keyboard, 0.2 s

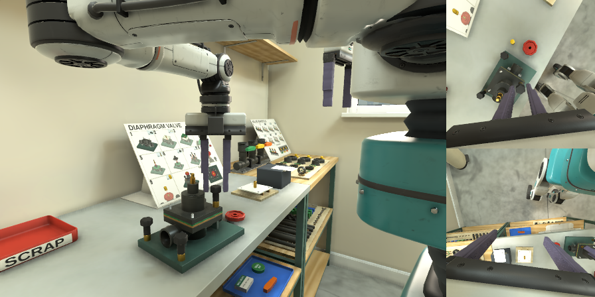R 345 -37 745, 0 100 0, -73 0 -68, 128. L -17 160 542, 0 100 0, 100 0 3, 32. Base. Camera 1113, 0 13 99, 100 0 0

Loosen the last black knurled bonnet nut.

L> e2 x17
